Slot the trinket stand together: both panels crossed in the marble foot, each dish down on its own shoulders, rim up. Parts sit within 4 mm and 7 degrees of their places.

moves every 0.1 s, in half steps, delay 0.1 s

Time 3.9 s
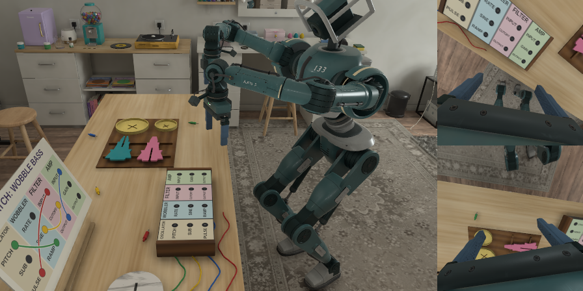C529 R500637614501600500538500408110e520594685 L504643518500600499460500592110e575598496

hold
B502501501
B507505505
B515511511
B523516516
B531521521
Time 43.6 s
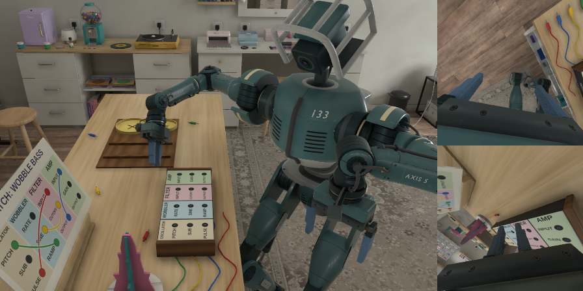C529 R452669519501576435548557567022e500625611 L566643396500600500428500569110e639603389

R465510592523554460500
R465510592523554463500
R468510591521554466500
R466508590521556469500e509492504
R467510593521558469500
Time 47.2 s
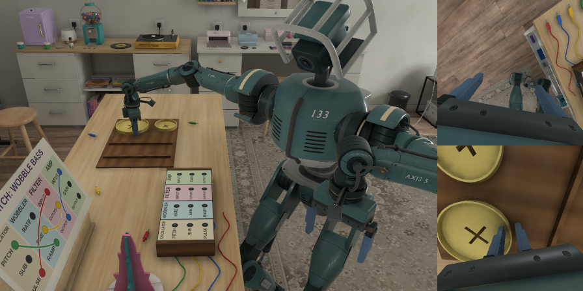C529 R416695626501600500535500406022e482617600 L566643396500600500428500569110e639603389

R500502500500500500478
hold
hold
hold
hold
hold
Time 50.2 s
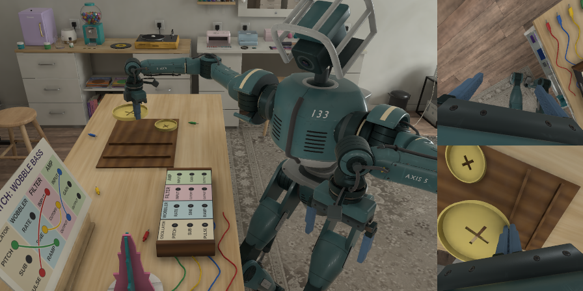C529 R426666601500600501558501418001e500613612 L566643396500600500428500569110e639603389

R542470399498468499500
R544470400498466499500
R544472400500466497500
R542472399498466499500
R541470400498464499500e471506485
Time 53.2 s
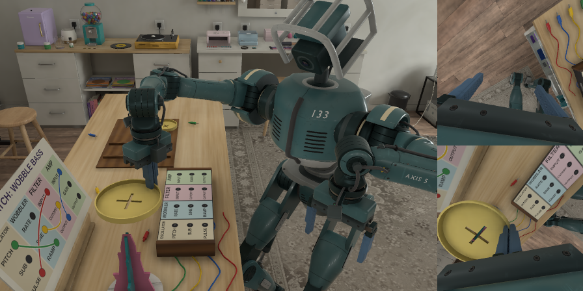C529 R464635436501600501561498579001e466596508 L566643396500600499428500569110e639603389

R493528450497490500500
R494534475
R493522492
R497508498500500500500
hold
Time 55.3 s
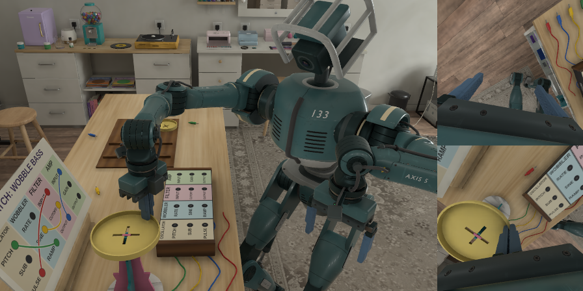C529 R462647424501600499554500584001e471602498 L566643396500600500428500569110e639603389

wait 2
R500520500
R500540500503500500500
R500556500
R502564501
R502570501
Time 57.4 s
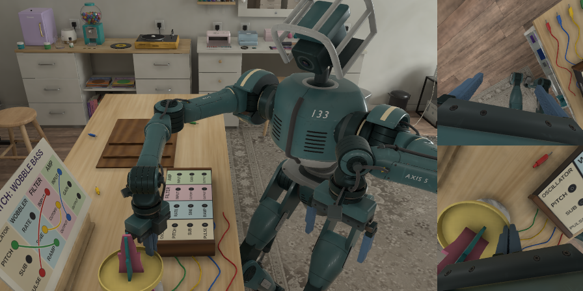C529 R463675424500600500554500584001e469616498 L566643396500600499428500569110e639603389

R500496500
R500498500
hold
hold
hold
R502480501
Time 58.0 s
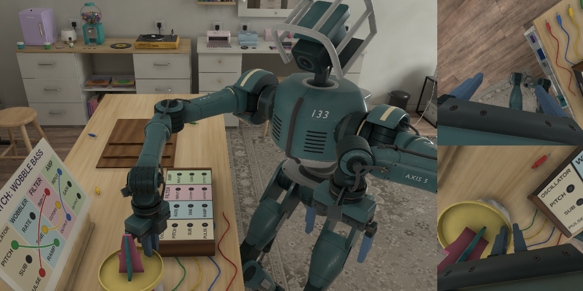C529 R463675424500600501554499584013e470615498 L566643396500600500428500569110e639603389

R502458507
R499440522500502500500
R497438543500504500500
R492454570500506500500
R488478594500510500509
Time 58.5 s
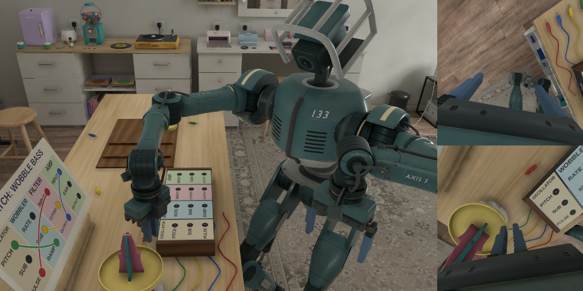C529 R463664428500600501555499583013e467610503 L566643396500600500428500569110e639603389

R486496607500512500500
R486504610501512498500
R486508610501514498500e476496607
R486510610501514498500e484500606
R486510610500516500500e492506610
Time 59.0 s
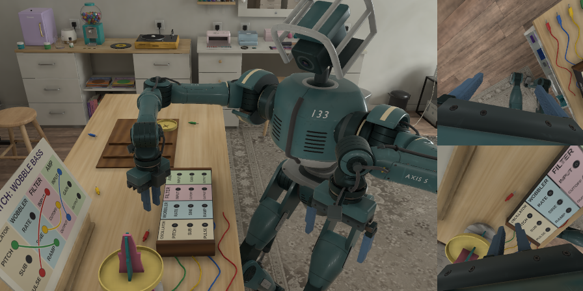C529 R459662455500600501564499577022e457608530 L566643396500600500428500569110e639603389

R485510612500516500500
R485510609501516498500
R485510609503516500500
R485510609503518500500
R485508609500518500500
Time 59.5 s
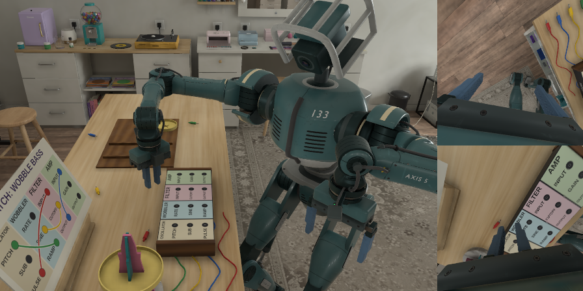C529 R456665485500600501574500567022e458611559 L566643396500600500428500569110e639603389

R485508609500518500500
R485508609500518500500
R485510609502518501500
R485510609503518500500
R485508609501518498500
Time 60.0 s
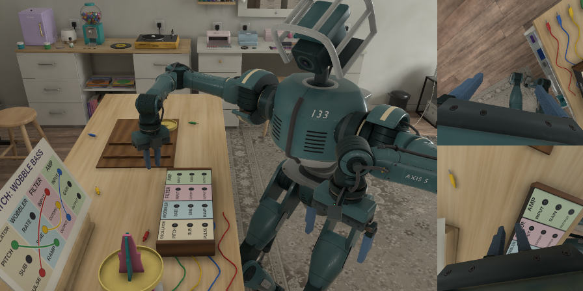C529 R452667514500600500584500554022e470614586 L566643396500600500428500569110e639603389

R486508607500518500500
R486508607502518501500e574516564
R485508609502520501500e574518559
R485508609500520500500e574514551
R485508609500518500500e570512541
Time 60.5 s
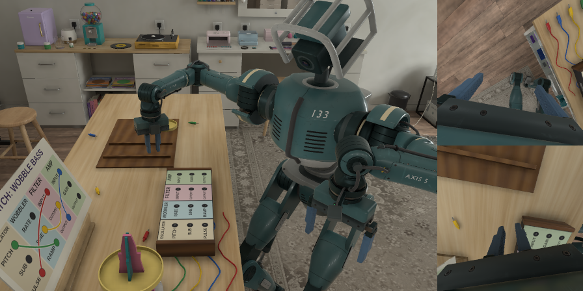C529 R449669542500600500592500539022e489618605 L566643396500600500428500569110e639603389

R485508609502518501500e566510535
R485510609502518501500e558506526
R486510610503518500500e553506523
R485506609500518500500e549508518
R485508609500518500500
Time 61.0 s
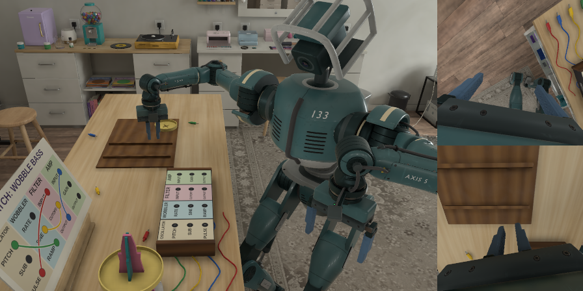C529 R445671572500600501597500523022e506621614 L566643396500600500428500569110e639604389

R485510609502518501500
R485510609502518501500
R483506608502516501500e516502505
R485508609502516501500e510504503
R485510609502514501500e500506500
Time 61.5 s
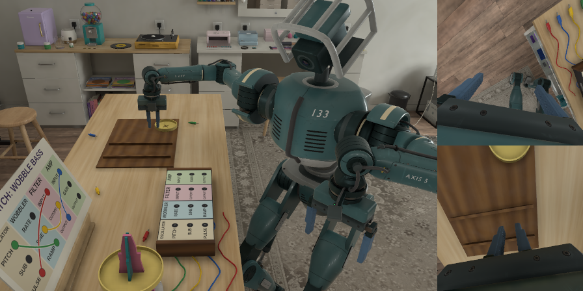C529 R441673601500600500600500507022e514621617 L566643396500600500428500569110e639603389

R485508609500514500500e494500498
R485508609500514500500e481498495
R485510609502514501500e475500493
R484512603502512501500
R485516592502510501500
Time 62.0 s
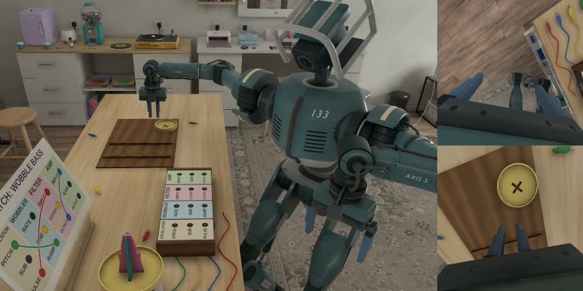C529 R438676630500600500600500493022e512621616 L566643396500600500428500569110e639603389

R487520576502508501500
R490526550
R493530525
R496520509
hold
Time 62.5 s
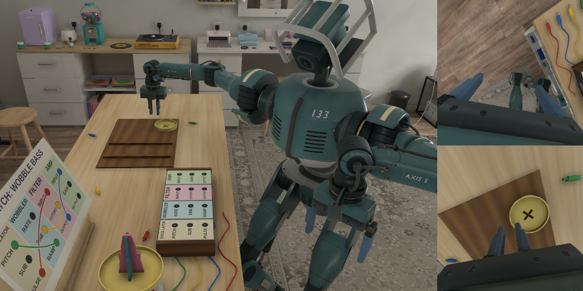C529 R436682647499600500599501488022e503622613 L566643396500600500428500569110e639603389

hold
hold
hold
R501518498501502498500
R502538497500502497500
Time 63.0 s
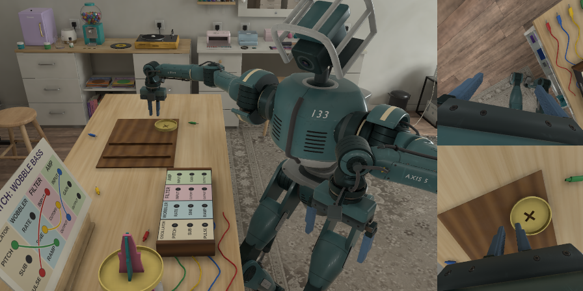C529 R435683647499600501599501488022e502622613 L566643396500600500428500569110e639603389

R501548496
R501546496e495524496
R501540498
R500530500
R500514500
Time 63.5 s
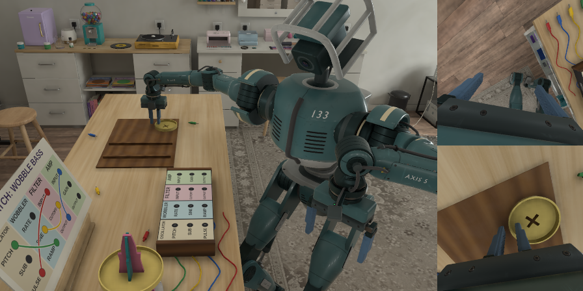C529 R436694646501600500599500487022e501627612 L566643396500600500428500569110e639603389

hold
R500500500
R500500500500500500478
hold
hold
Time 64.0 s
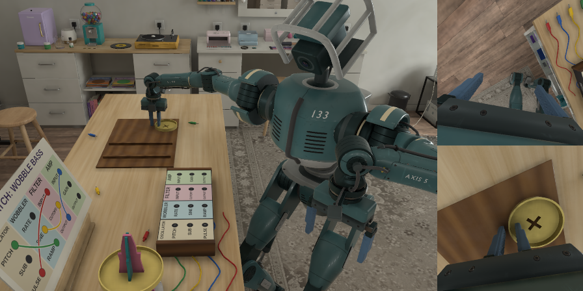C529 R436695646501600500599499487017e501627611 L566643396500600500428500569110e639603389

hold
hold
hold
R500490500
R500470500
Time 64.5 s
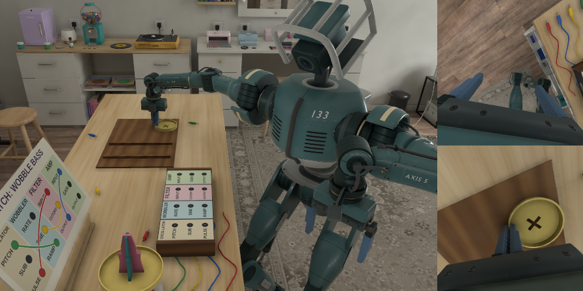C529 R436695646501600500599499487003e501627611 L566643396500600500428500569110e639603389

R500454500
R501450498
R500462500
R500482500
hold
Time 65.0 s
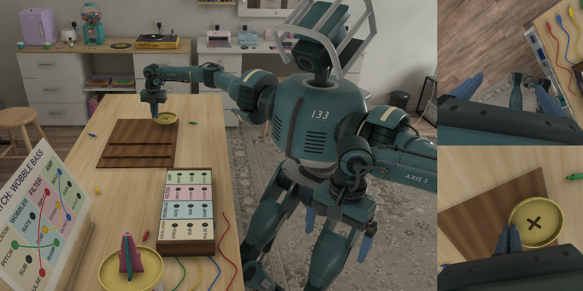C529 R436685646500600500599500487003e502623613 L566643396500600500428500569110e639603389

hold
hold
R501480498500496500500
R500458493500490500500
R503444472500482500500
R506444449501474498500e532492511
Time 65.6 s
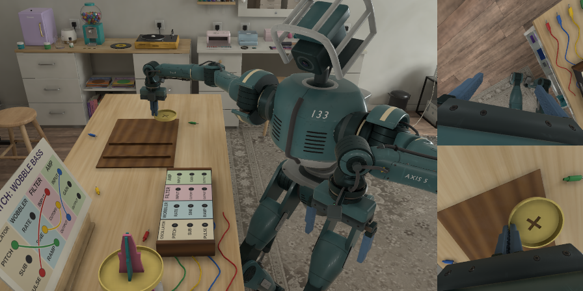C529 R436681646500600500600500490003e503621613 L566643396500600499428500569110e639603389

R511456423501466498500
R511468403498460499500
R514478393498456499500
R512480388498454499500
R514482390498452499500e510504503
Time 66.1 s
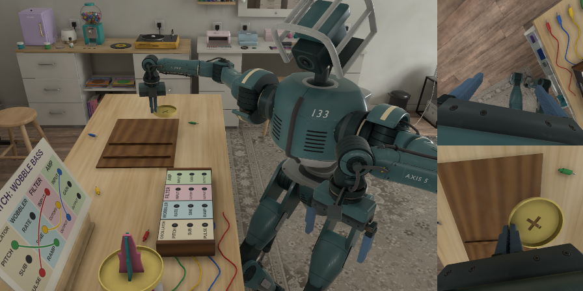C529 R438670625500600501598499522003e512619617 L566643396500600499428500569110e639603389

R514482390498450499500
R514482390498446499500
R514482390498444499500
R513484394497446498500e479498494
R512484398498446499500e472504491
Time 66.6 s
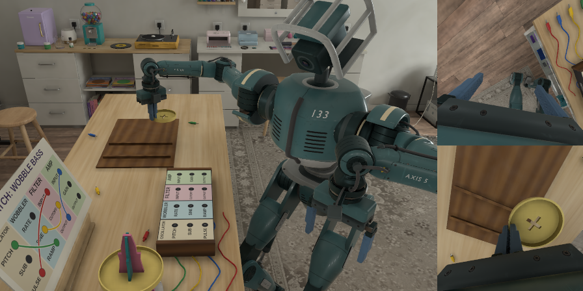C529 R441665596500600501577499564003e513618617 L566643396500600500428500569110e639603389

R512484398498446499500e464504488
R512484398498446499500
R513484404498446499500
R512484406500446500500
R512484406500446500500
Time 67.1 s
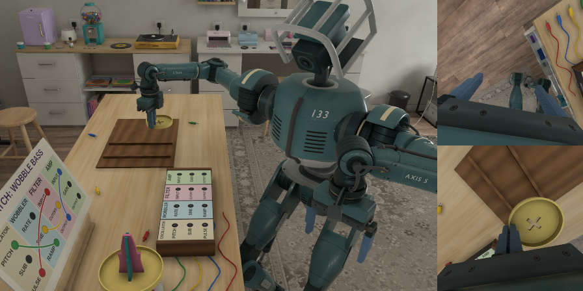C529 R445661570501600501537499593003e503618614 L566643396500600499428500569110e639603389

R510484407498446499500
R510484407498446499500
R512484408500446500500
R511484410500446500500
R511484410500446500500
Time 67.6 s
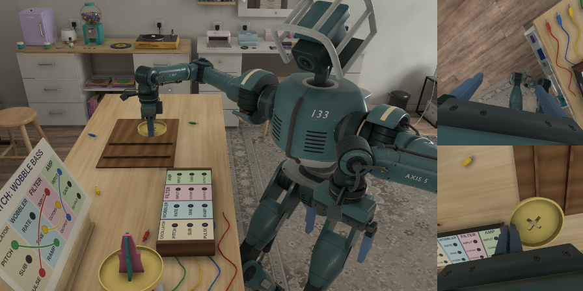C529 R447656545501600501488499599003e488616605 L566643396500600499428500569110e639603389

R511486410498446499500
R512484408497446500500
R511484410499446502500
R512484408500446500500
R512484408500446500500e450486424
